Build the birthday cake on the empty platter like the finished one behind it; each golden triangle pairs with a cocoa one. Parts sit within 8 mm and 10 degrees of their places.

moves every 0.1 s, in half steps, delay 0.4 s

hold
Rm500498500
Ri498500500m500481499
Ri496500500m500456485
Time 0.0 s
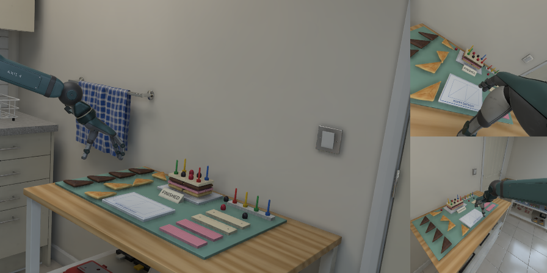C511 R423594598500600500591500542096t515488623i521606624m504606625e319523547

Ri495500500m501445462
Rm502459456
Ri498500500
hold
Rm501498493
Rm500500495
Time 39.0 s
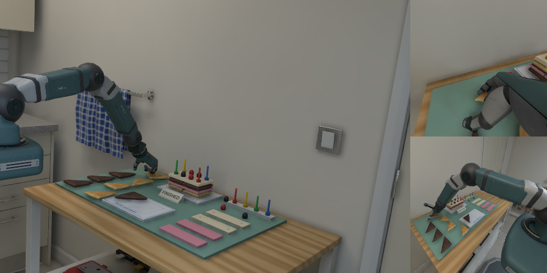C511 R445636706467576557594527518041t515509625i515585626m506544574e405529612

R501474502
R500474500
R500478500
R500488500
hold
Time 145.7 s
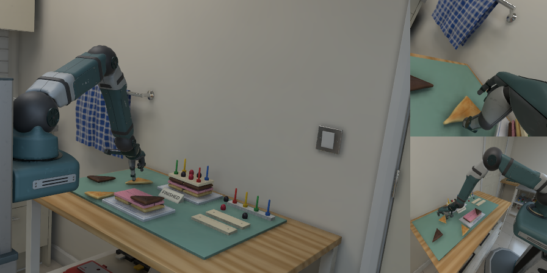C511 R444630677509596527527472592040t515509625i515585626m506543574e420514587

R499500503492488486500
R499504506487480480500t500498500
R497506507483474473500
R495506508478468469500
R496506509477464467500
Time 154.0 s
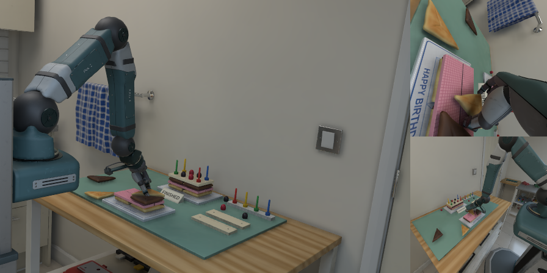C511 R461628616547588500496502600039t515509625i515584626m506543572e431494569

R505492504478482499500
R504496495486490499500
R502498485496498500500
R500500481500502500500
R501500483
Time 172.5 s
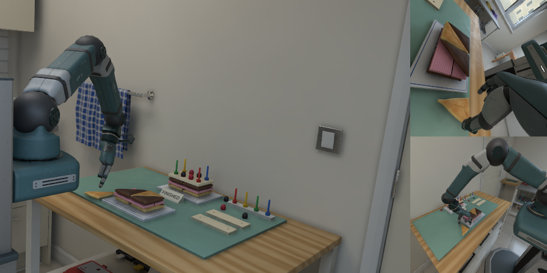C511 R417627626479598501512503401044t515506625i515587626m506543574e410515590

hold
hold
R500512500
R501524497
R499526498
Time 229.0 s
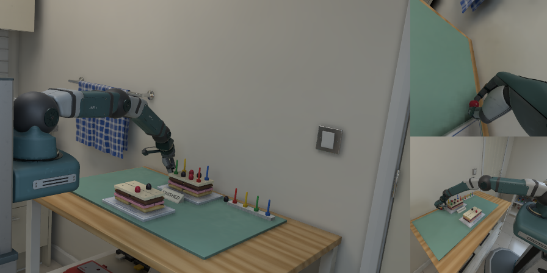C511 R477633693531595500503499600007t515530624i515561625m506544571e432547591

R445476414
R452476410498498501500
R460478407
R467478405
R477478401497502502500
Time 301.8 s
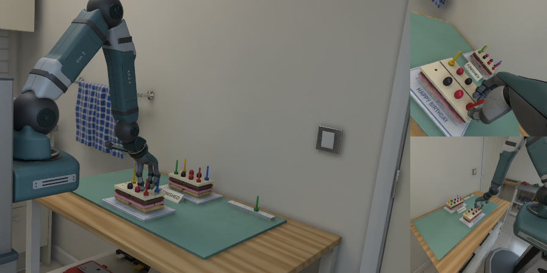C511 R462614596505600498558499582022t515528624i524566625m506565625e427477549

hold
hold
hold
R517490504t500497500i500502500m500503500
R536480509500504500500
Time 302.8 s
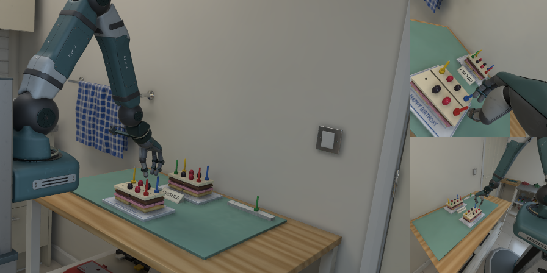C511 R467603597505600497560499580027t515526624i524567625m506568625e424473542

R622510526500512500500
R622512526501512497500
R622516526501510497500
R621518524501510497500
R620520527502510499500
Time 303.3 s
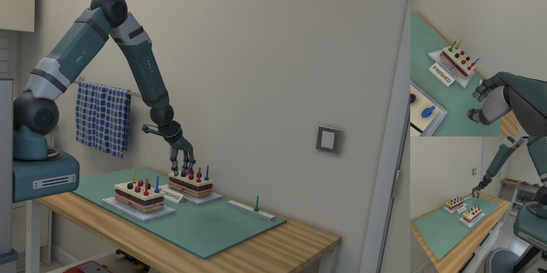C511 R496603605503600496570500572027t515526624i524568625m506568625e438482548

R620522527502508499500
R619526526501508497500
R617530527501506497500
R614536526501506497500
R602546524502506499500
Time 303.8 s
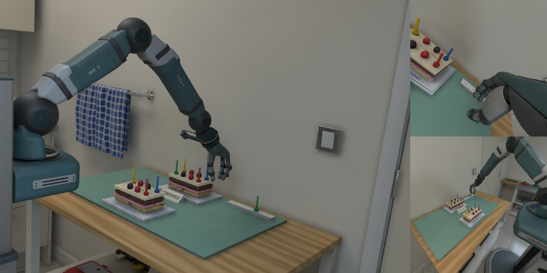C511 R528608613503600496576500565027t515526624i524568625m506568625e455501554

R583556520502504499500
R546554509
R514546503
R501532502
R501522502
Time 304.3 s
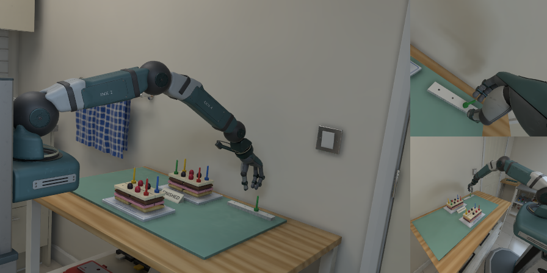C511 R556617619502600496580501560027t515526624i524568625m506568625e467526557

R500512500
R500504500
hold
R500500500500500500500
R500504500
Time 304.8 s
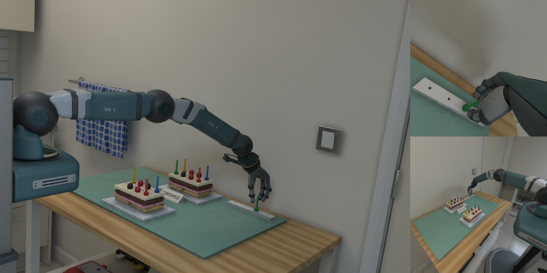C511 R562627621503600496580500560027t515526624i524568625m506568625e469543558

R499514498
R499526498
R500530500
R501526502
R500520500
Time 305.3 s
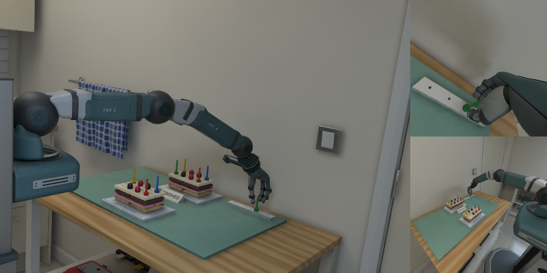C511 R562629621504600496580500560027t515526624i524568625m506568625e470544558

R500512500
hold
hold
hold
Rt500506500i500496500m500496500
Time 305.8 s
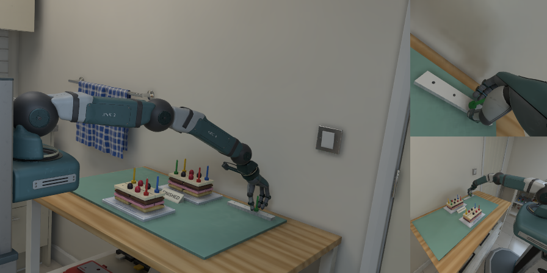C511 R562635620503600496580500560027t515526624i524568625m506568625e470549558

hold
Ri500496500m500496500
Rt500504500i500496500m500496500
Rt500504500i500496500m500496500
Rt500504500i500496500m500496500
Rt500499500i500496500m500496500
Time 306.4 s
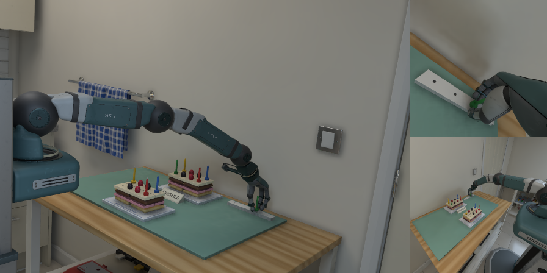C511 R562635620503600496580500560019t515530624i524564625m506565625e470550558

Ri499495500m500495500
Rt501505499i499499500m500499500
Rm500501499
hold
hold
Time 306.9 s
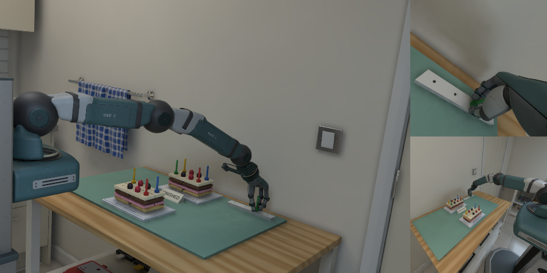C511 R562635621504600496580500560013t515532625i524560625m506560625e470550558

R500500500t500504499i500499499m500499500
hold
hold
R500488500
R496474500
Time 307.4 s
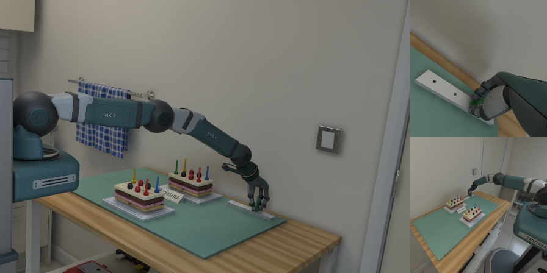C511 R561635620503600496580500560012t515534625i524561626m506561625e470550558

R472458501500498500500
R443448500500496500500
R418448496500494500500
R403454494500492500500
R396458496498490501500
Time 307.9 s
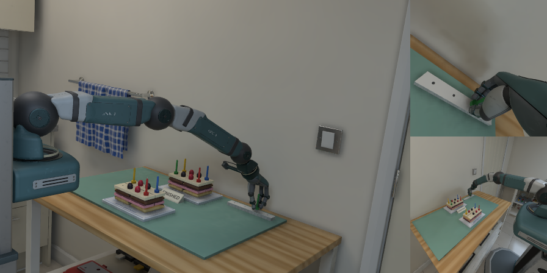C511 R561633620503600496580500560012t515534625i524561625m506561625e470546558

R395460497499490503500
R394462499499490503500
R396466498499490503500
R394468499499488503500
R394468499498488501500
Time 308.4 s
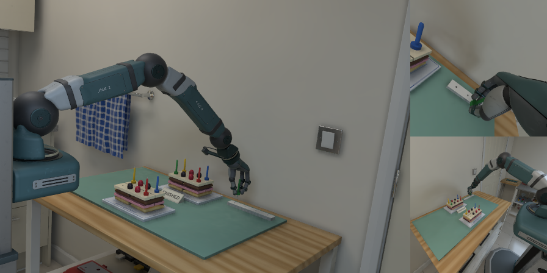C511 R537619619505600497576499565012t515534625i524561625m506561625e458509558

R391468499498488501500
R391472499499486503500
R392474500498486501500
R392476500498484501500
R390478500499484503500
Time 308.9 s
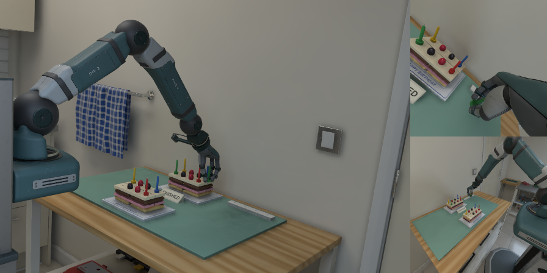C511 R511610618505600497569499572012t515534625i524561625m506561625e446494556

R388480501499484503500
R388486501498482501500
R388490501498480501500
R387498499498478501500
R388508501501478502500
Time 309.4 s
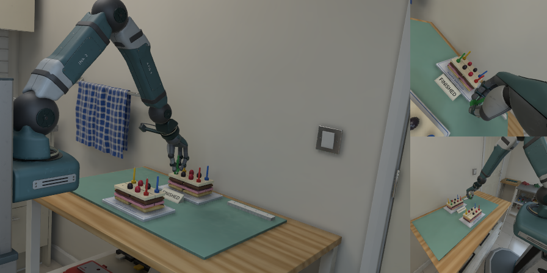C511 R482603617505600498559499581012t515534625i524561625m506561625e431480552

R392530500501480502500
R405550502499480503500
R437562504498486501500
R467562504
R487548501501498502500
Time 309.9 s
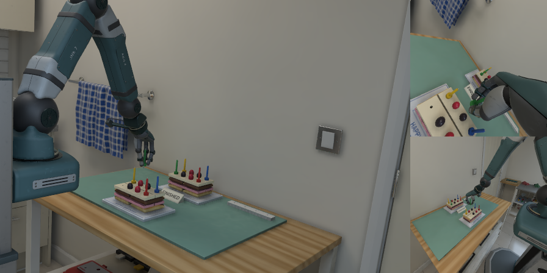C511 R450602616506600499541499591012t515534625i524561625m506561625e417474549

R496526500
R497510499
Rt499503499m500498499
hold
hold
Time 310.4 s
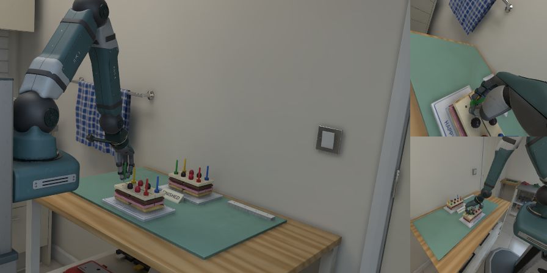C511 R439615616505600499533500594012t515534625i524561625m506561625e418480559

R500502500
R500504500
R500508500
R500510500
R500510500
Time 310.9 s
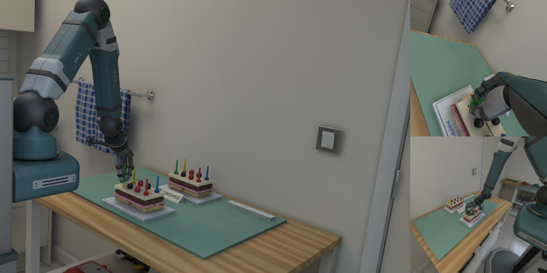C511 R438617616505600499533499594012t514534624i524561625m506561625e418481561

R500508500
R500508500
R500506500
Rt501503499
hold
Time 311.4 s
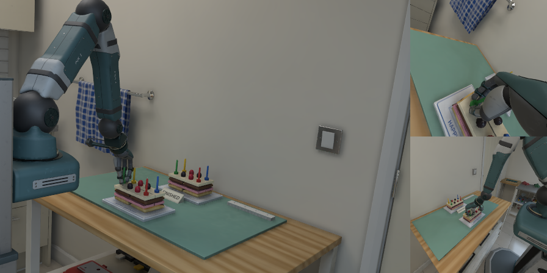C511 R438619616505600499533499594012t514534624i524561625m506561625e419483563

hold
Rt500501500i500499500m500499500
Rt499500500i500499500m500500501
Rt500498500i500502500m500502500
Rt500496500i500505500m500504500
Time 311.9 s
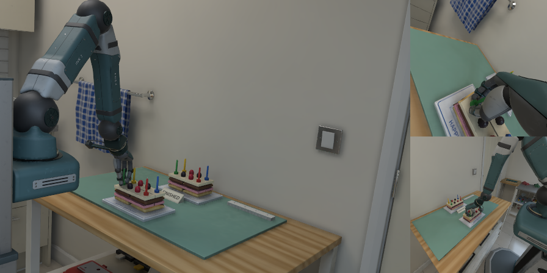C511 R438620616505600499533499594012t515534624i524561625m506561625e419483563

Rm500504499
Rt500496500i500502500
hold
hold
R500496500t501500500i500501500
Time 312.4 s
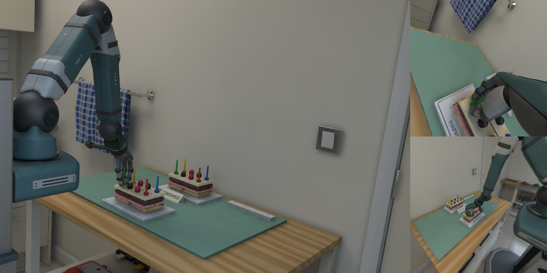C511 R438620616505600499533499594018t514531624i524564625m506563625e419483563

R500488500
R500476500
R502466499
R502460499
R500456500
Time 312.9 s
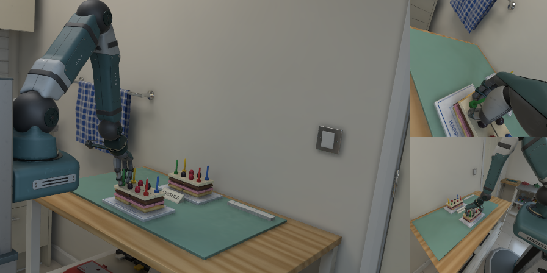C511 R438620616505600499533499594022t514528624i524565625m507565625e419483563

R499458498
R499466498
R500478500
hold
hold
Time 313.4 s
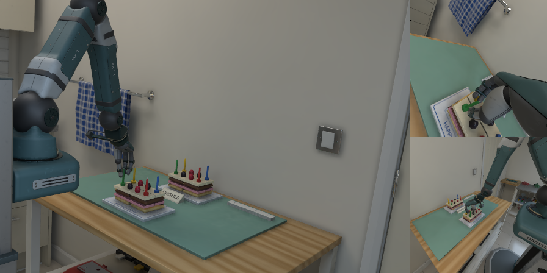C511 R438609616505600499533499594022t515528624i524566625m507565625e415476554

hold
R501484497t500488500i500512500m500512500
R499468494t500476500i500522500m500523500
R496450490i500521500m500520500
R495436489m500513500
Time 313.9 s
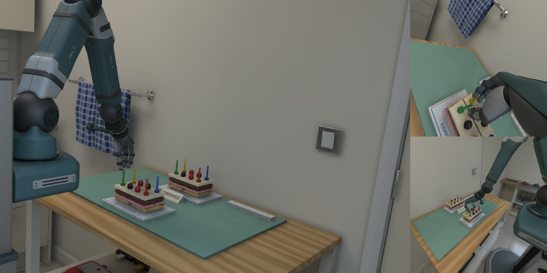C511 R438606616505600499533499594022t515528624i524566625m507565625e414474551

R494422487
R494416487m500502500
R494420487
R497430488
R498446492
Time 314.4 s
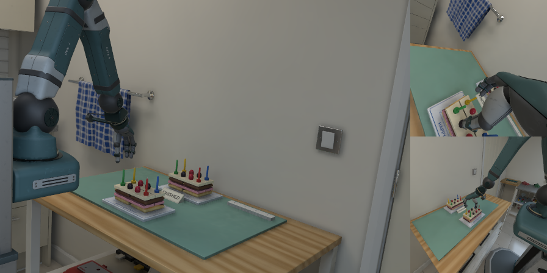C511 R438593614505600499533499594068t515505625i524588625m507588625e408467537

R499460494
R498480497
R499494498
hold
hold
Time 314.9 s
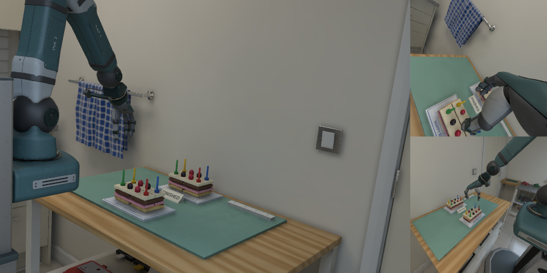C511 R436576611505600499533499594070t515504624i524589625m507589625e402464523

hold
hold
hold
hold
hold
